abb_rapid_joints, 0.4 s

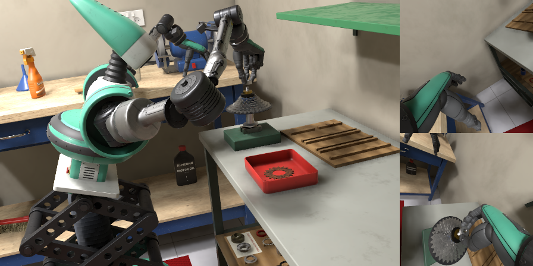R joints 134 52 -78 108 104 -79 17, 511 -102 1020, -1 0 -100, 71 70 -1, 16, tips 13 30 124, 23 60 125, 5 62 125, -10 43 55, -22 42 51. L joints 82 82 -21 129 88 -98 42, 453 297 985, 0 -1 -100, -100 0 0, 96, tips 15 12 123, 21 -106 124, 4 -106 125, -13 -107 122, -28 -104 102. Torso joints 90. Base. Camera 109 -1364 1315, 18 93 -32, 97 -22 -12
T_ROB_R: MoveAbsJ [134.2,52.4,-77.7,108.3,104.4,-78.9,17.1], vmax, fine, tool0;
T_ROB_R: g_MoveTo 16.5;
T_ROB_R: Set_thumb [13.4,29.5,123.9];
T_ROB_R: Set_index [23.0,59.7,125.2];
T_ROB_R: Set_middle [5.5,62.3,125.3];
T_ROB_R: Set_ring [-10.3,42.8,55.4];
T_ROB_R: Set_little [-22.2,41.6,50.6];
T_ROB_L: MoveAbsJ [82.4,82.5,-20.6,129.2,87.8,-97.5,42.3], vmax, fine, tool0;
T_ROB_L: g_MoveTo 96.0;
T_ROB_L: Set_thumb [15.1,12.0,123.1];
T_ROB_L: Set_index [21.1,-105.7,124.2];
T_ROB_L: Set_middle [4.0,-106.2,125.3];
T_ROB_L: Set_ring [-12.5,-106.9,121.6];
T_ROB_L: Set_little [-28.1,-104.4,102.2];
Set_torso [90.5];
Set_base [0.0,0.0,0.0];

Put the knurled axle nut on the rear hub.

T_ROB_R: MoveAbsJ [133.7,52.8,-77.9,108.8,104.2,-78.5,17.1], vmax, fine, tool0;
T_ROB_R: g_MoveTo 1.9;
T_ROB_R: Set_thumb [16.4,49.6,117.9];
T_ROB_R: Set_index [21.4,49.4,121.5];
T_ROB_R: Set_middle [5.3,52.2,121.1];
T_ROB_R: Set_ring [-10.6,42.3,55.9];
T_ROB_R: Set_little [-21.9,41.6,50.5];
Set_base [-0.1,-0.1,0.0];
